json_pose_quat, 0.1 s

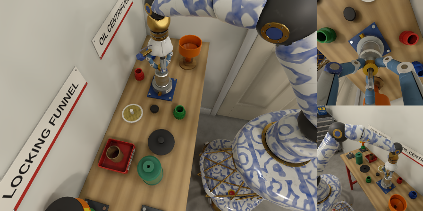R 472 -320 148, 0 0 -100, 17 -99 0, 23, tips 0 -19 145, 18 9 145, -17 10 145. Base. Camera 474 164 665, 3 -51 -86, -100 4 -6
{"arm": {"position": [0.472, -0.320, 0.148], "rotation": [0.002, -0.996, -0.087, -0.001], "gripper": 0.023, "thumb": [0.000, -0.019, 0.145], "index": [0.018, 0.009, 0.145], "middle": [-0.017, 0.010, 0.145]}, "base": [0.000, 0.000, 0.000]}

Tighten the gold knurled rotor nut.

{"arm": {"position": [0.472, -0.320, 0.150], "rotation": [0.002, -0.989, 0.149, -0.001], "gripper": 0.009, "thumb": [0.000, -0.003, 0.137], "index": [-0.004, -0.001, 0.133], "middle": [0.004, -0.003, 0.132]}}
